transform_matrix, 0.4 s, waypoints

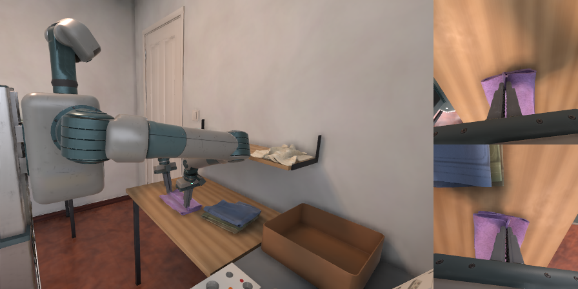R 546 90 41, 7 26 -96, -100 0 -7, 3. L 553 300 40, 6 -26 -96, 100 0 6, 5. Base. Camera -13 -791 564, 64 75 -19, 77 -64 4
right matrix: 0.016 -0.998 0.066 0.546 -0.965 0.002 0.262 0.090 -0.261 -0.068 -0.963 0.041; gripper: 0.003
left matrix: 0.020 0.998 0.055 0.553 0.965 -0.005 -0.263 0.300 -0.263 0.059 -0.963 0.040; gripper: 0.005
base: 0.000 0.000 0.000

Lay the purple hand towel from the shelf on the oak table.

right matrix: -0.039 -0.990 -0.133 0.539 -0.966 0.003 0.260 0.088 -0.257 0.138 -0.957 0.041; gripper: 0.026
left matrix: -0.034 0.989 -0.142 0.546 0.965 -0.004 -0.262 0.299 -0.259 -0.147 -0.955 0.040; gripper: 0.026
